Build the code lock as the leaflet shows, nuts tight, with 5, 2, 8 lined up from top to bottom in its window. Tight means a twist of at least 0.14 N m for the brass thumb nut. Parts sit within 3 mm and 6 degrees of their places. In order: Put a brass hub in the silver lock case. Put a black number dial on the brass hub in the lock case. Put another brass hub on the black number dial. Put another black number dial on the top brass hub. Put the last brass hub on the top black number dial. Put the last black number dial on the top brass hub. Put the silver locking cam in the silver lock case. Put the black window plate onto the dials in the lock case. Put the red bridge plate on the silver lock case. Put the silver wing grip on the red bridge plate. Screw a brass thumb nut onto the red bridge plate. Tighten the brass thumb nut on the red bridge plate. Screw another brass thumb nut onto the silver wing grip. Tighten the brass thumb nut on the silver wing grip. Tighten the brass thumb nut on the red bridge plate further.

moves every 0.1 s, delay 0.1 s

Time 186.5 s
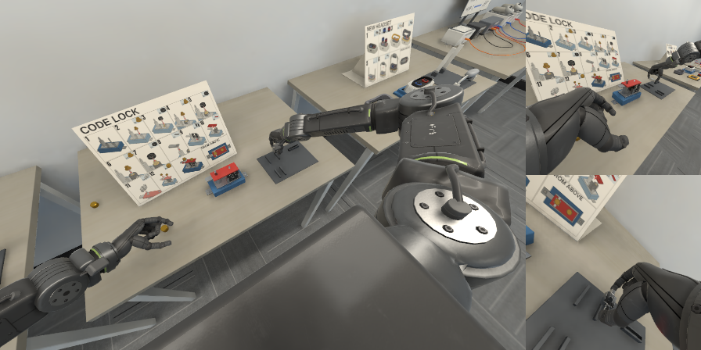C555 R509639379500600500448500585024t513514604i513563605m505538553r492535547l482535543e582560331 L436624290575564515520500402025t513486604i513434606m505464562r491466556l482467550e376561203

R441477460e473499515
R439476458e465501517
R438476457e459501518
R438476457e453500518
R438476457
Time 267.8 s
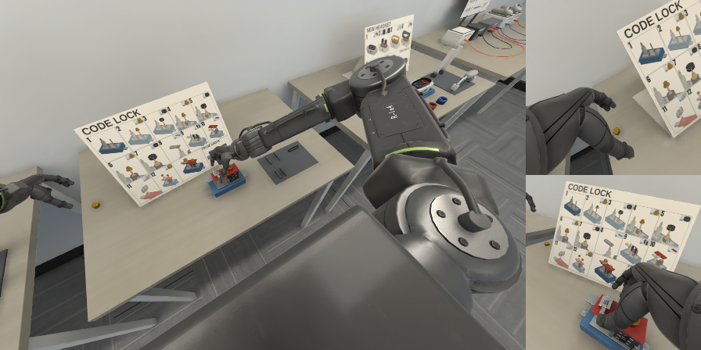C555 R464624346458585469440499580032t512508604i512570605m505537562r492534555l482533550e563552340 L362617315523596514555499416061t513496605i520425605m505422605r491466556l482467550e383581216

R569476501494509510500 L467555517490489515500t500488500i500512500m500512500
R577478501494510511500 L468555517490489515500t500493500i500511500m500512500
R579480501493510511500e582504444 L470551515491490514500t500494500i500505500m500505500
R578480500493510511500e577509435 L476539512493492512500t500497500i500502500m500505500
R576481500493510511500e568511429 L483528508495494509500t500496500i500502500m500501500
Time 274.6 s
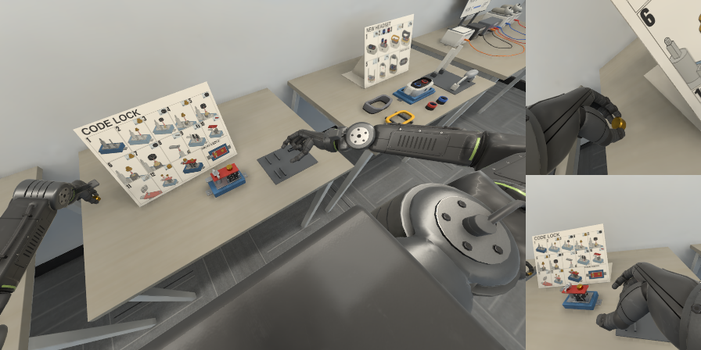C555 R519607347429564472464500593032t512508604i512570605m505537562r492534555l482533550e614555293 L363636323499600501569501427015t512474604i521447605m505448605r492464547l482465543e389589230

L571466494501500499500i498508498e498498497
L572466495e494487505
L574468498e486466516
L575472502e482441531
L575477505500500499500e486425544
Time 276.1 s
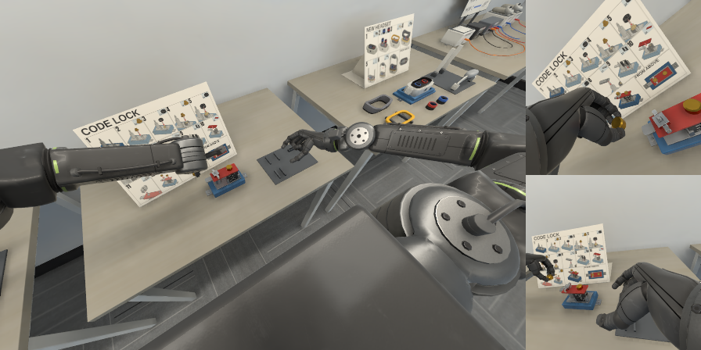C555 R519608347429564472464500593032t512508604i512570605m505537562r492534555l482533550e613555293 L450620340499600503569503427014t513474605i520447606m505449605r492464547l482465543e415545279

L523512510t500488496i499509497m501503498e519525510
L511513504e510523505
L503510500e504516502
L501506499t502492498i498506498m500502499
hold
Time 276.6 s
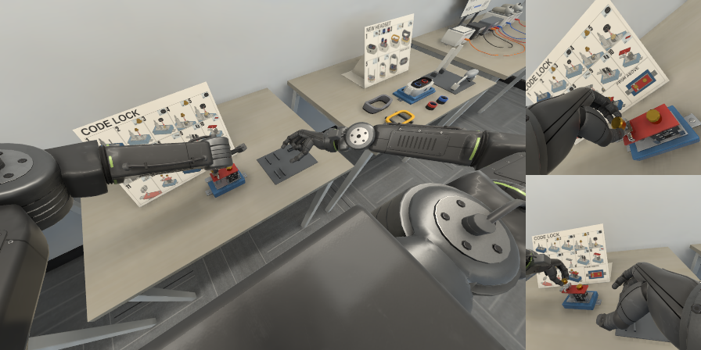C555 R519607347429564472464500593032t512508604i512570605m505537562r492534555l482533550e613555293 L458625345499600504569504427014t511474604i521448605m506448604r492464547l482465543e420552281

hold
hold
hold
hold
L499499499501500498500
L499499498502500496500e497496499
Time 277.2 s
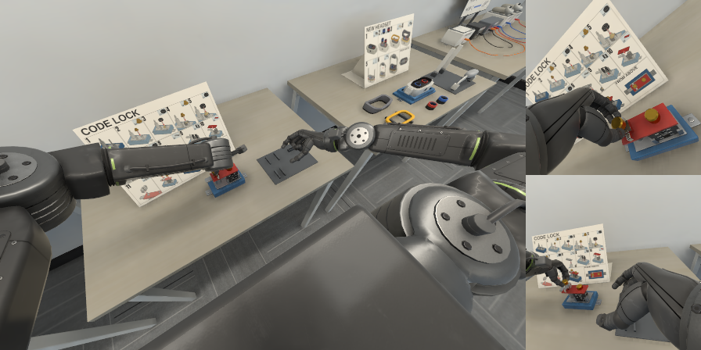C555 R519607347429564472464500593032t512508604i512570605m505537562r492534555l482533550e613555293 L458625345499600504569504427015t512474604i520447606m505448604r492464547l482465543e419553281

L499499498503500494500
L499500498503500494500e495491498
L499501498
L499503498
L500503498
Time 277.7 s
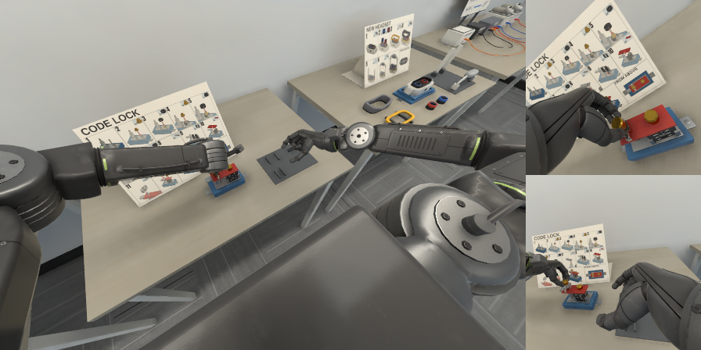C555 R519607347429564472464500593032t512508604i512570605m505537562r492534555l482533550e613555293 L458625345505600507569502427015t512474604i520447606m505448604r492464547l482465543e418550280

L500503499
L500503499
hold
hold
L500500499
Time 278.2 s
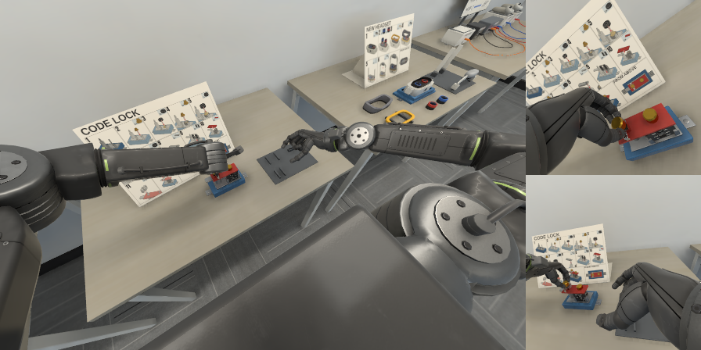C555 R519607347429564472464500593032t512508604i512570605m505537562r492534555l482533550e613554293 L458627344506600507569501427015t512474604i520447606m505448604r492464547l482465543e418551280

hold
hold
L500499498
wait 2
L500500499
L500500499500503500500
L500500499500512500500
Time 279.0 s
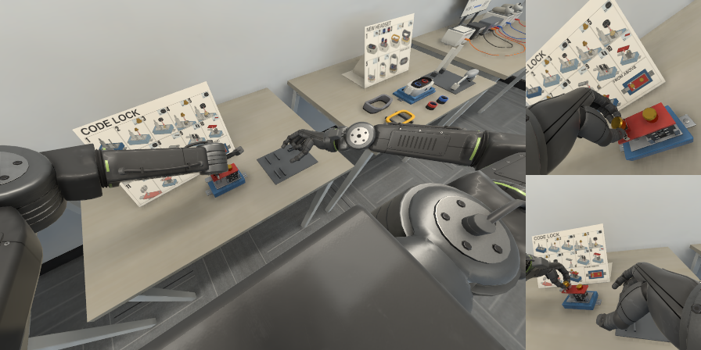C555 R519607347429564472464500593032t512508604i512570605m505537562r492534555l482533550e614555293 L458627344506600507569501427015t512474604i520447606m505447604r492464547l482465543e418551280

L499500499500523500500
L499500499500531500500e477501487
L499500499500536500500
L499500499501537500500
L499500499501537500500t502490498i499508498e479503486
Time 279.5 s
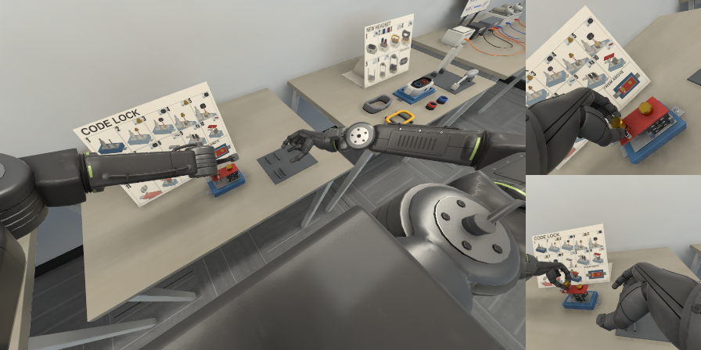C555 R519607347429564472464500593032t512508604i512570605m505537562r492534555l482533550e614555293 L458628345507600504539501408015t512474604i520447605m505448604r492464547l482465543e410551276

L499500499501537500500t502489497i499509498m500503500e480505486
L499500499500537500500t502488496m500504499
L499500499500537499500i499509497e487502490
L499500499500536499500t502489497e492498494
L500500499500536499500e495501496
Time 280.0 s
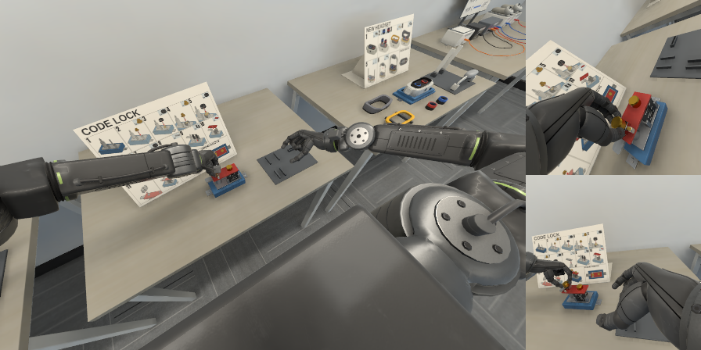C555 R519608347429564472464500593032t512508604i512570605m505537562r492534555l482533550e614555293 L458628345509600500488501401014t512474604i520447606m505448605r492464547l482465543e404552271

L500500500500536500500e499504499
L500500500500536500500
L500500500501536500500
L500500500500537499500
L500500499500536499500
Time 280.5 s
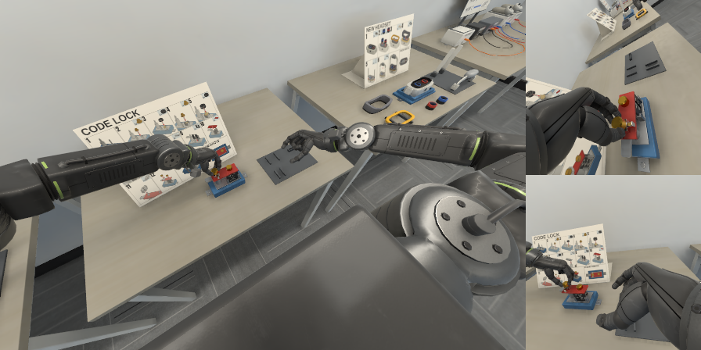C555 R519607347429564472464500593032t512508604i512570605m505537562r492534555l482533550e613555293 L457628345507600496442501419014t513474604i520447605m505448604r492464547l482465543e403558270

L500500499500526498500
L500500498
L500500498500506499500
hold
hold
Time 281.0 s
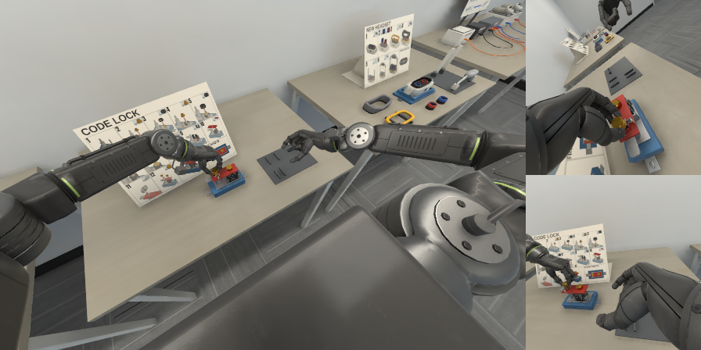C555 R519607347429564472464500593032t512508604i512570605m505537562r492534555l482533550e613555293 L457628345507600494421502438014t514474605i520447605m505449604r492464547l482465543e405564270

Lt500488496m500502499
hold
L501499498502500502500t500494499i499505499m500501500
L502498497505500506500t501500500i500501500m500501500
L502498497506499507500t501501500i500499500m500499500
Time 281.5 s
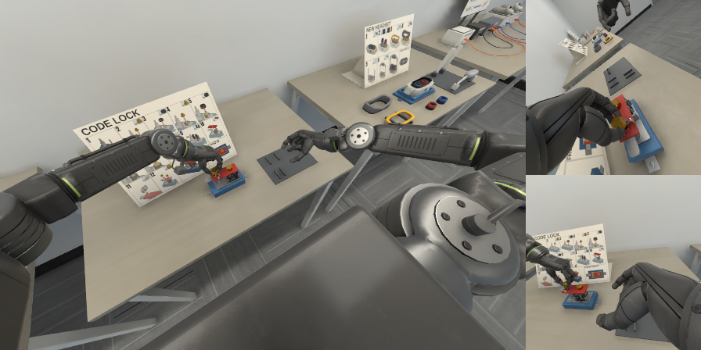C555 R519607347429564472464500593032t512508604i512570605m505537562r492534555l482533550e614555293 L458628345506600495421502438015t513475605i520447606m506448605r492464547l482465543e405563270

L502498497505498506500t501502500i500498500m500499500
L499498500502497503500t501502500i500497500m500498500
L494498504501497501500t501502500i500497500m500497500e503496504
L488499505500497500500t500502500i500497500m500497500
L483499502500497500500r500500501l500501502
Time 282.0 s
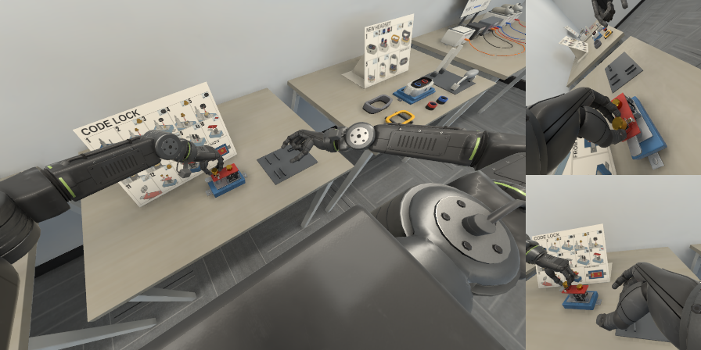C555 R519607347429564472464500593032t512508604i512570605m505537562r492534555l482533550e613555293 L457627346500600500423500436021t514478605i521443606m506445605r492464547l482465543e404560271

L487500494500496500500l500502502
L498499485501496500500r500500501
L510499479501496500500i499503499r500500501l501501502
L519499474500497500500i499507499r500500501
L523500483499497500500i499510498r500500501e505487506
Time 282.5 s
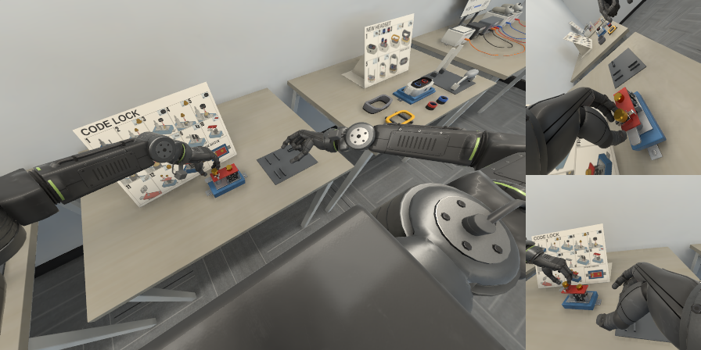C555 R519608347429564472464500593032t512508604i512570605m505537562r492534555l482533550e614555293 L455627343500600501427500432029t513479605i520435606m505441605r492464549l482467546e401557268

L524500500499497500500i499509498r500500502e516496514
L515499516500497500500i500502500m501509498e521502517
L503499524500497499500i501499501m500504499l500500501
L490500523500497499500t499500500i500498501m499500500r500500502
L482500519500496500500m500498500l500500501
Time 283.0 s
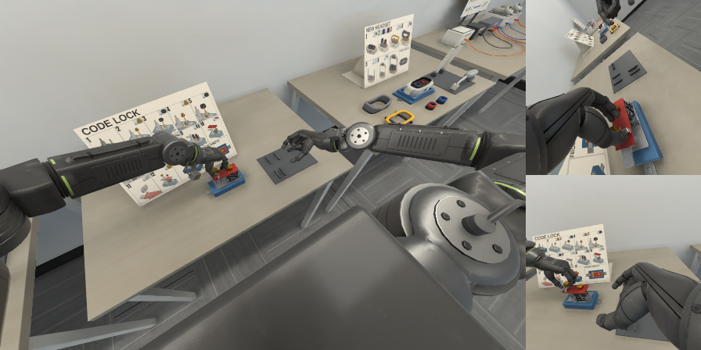C555 R519608347429564472464500593032t512508604i512570605m505537562r492534555l482533550e613555294 L461627346500600499430500429026t517482605i520443605m506445605r492464551l482467547e406557273

L476499510501496500500t493495499i500499500l500500501
L475499495501496500500t492490499r500501501l500500501
L483500481501496500500t496493499l500500501
L498499474t500498500r500501501l500500501e486484491
L513498473500497500500t501501500r500500501l500500501e495481498
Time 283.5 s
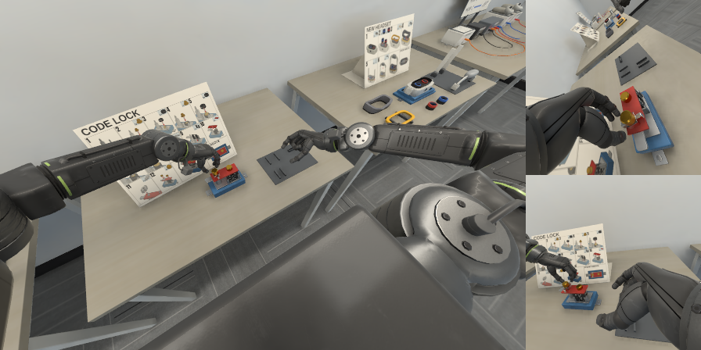C555 R519608347429564472464500593032t512508604i512570605m505537562r492534555l482533550e614555293 L454628346500600500434500425023t511478604i520442606m506442605r492465553l482467548e402556269

L523499475499497500500r500500501
L526499485499497500500i500509499r500500501l500500501
L523500503500497500500i500508498
L512499518500497500500i500502500m500508499r500501501
L499500524500496500500i500499500m500502500
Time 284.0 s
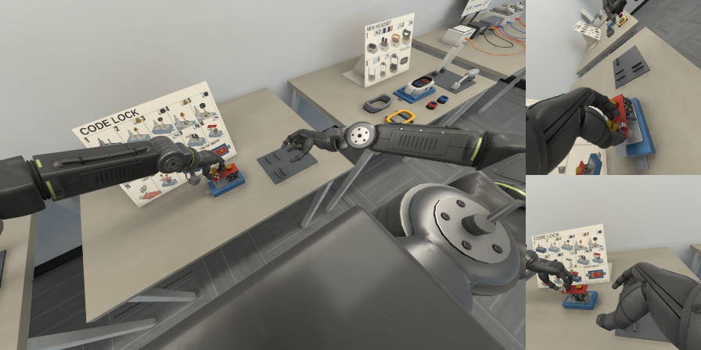C555 R519607347429564472464500593032t512508604i512570605m505537562r492534555l482533550e613554293 L461627342500600500437500422024t513479605i520444605m506442605r492465554l482467550e405551273

L487500522500496500500
L479500517500496500500
L475499507501497500500t494494499e494501495
L475499492501497500500t492490499
L485500479501497500500
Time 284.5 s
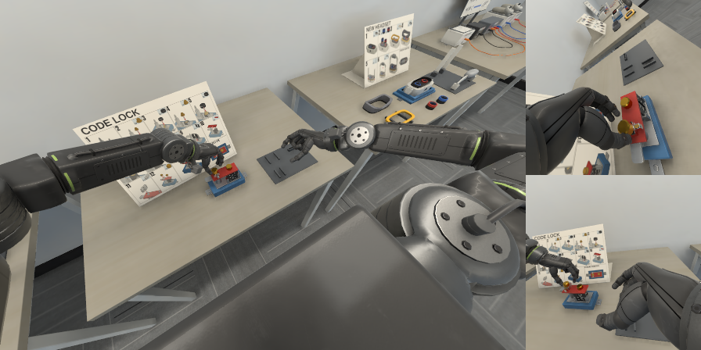C555 R519607347429564472464500593032t512508604i512570605m505537562r492534555l482533550e613554294 L456627349500600500442500419026t513481605i520442605m506443605r492466555l482467550e405553272

L501499474500496500500t499499500
L516498475500496500500t501501500
L526499478
L528499489500497500500i501509499e507504505
L523500506500497500500i500509499e514512511
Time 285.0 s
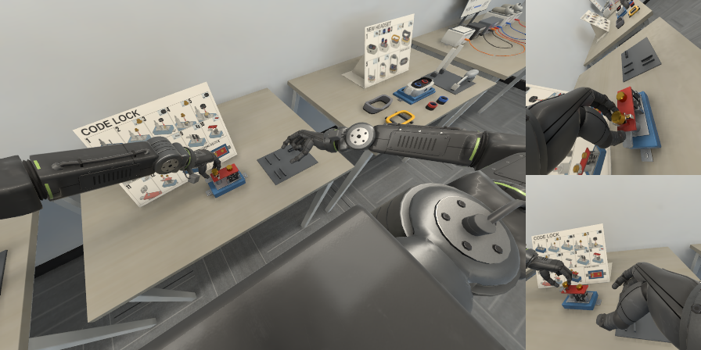C555 R519608347429564472464500593032t512508604i512570605m505537562r492534555l482533550e614555292 L458628341500600500446500416029t512479604i520439606m505436607r492466555l482467550e403549270

L510499519500496500500i500502500m500507498
L496500524
L485500520500497500500i500498500m499500500
L477499515500496500500m500499501
L474499504501496500500t493495499
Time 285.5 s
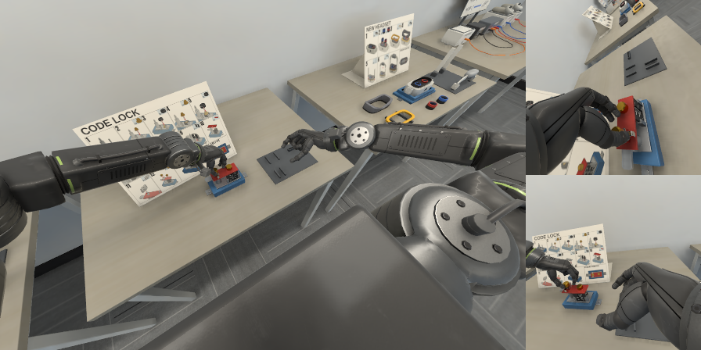C555 R519607347429564472464500593032t512508604i512570605m505537562r492534555l482533550e613554294 L460627348500600499450499413030t520485605i520443605m505443605r492466555l482467550e406552274

L476499489501496500500t492490499
L488500477500497500500t496492499
L504499474500497500500t500498500
L518498477500497500500e498495498
L528499481500496500500t501501500
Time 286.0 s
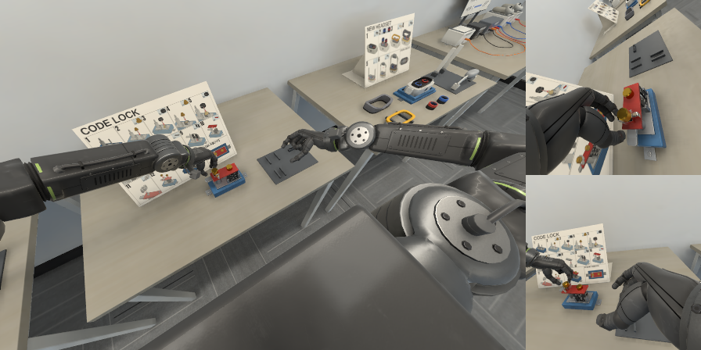C555 R519607347429564472464500593032t512508604i512570605m505537562r492534555l482533550e614554293 L454627344500600500455500411026t512478604i520436606m505442606r492466555l482467550e402551269

L528499492500497500500i500509499
L522500509500497499500i499509499m501506498
L507499522500497499500i500502500m501508497
L493500524500496500500m500503499
L485500513500496500500m499500500
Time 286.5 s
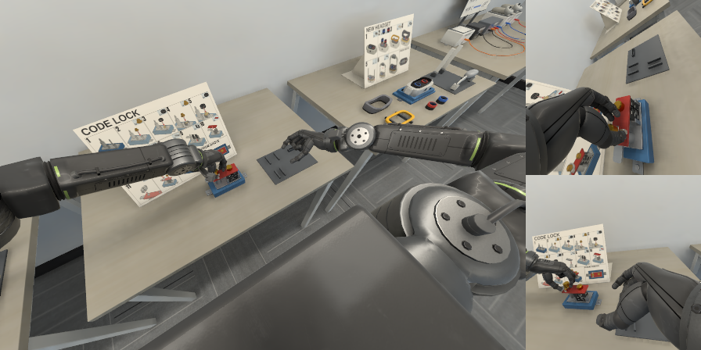C555 R519607347429564472464500593032t512508604i512570605m505537562r492534555l482533550e613555294 L462627346500600500459500409023t512478604i520444605m506443605r492466555l482467550e407553274

L484500499i500499500m500499501
L486499492501497500500t494495499e491497494
L491499492t492494499
Lt494494499
L499499497t498498500
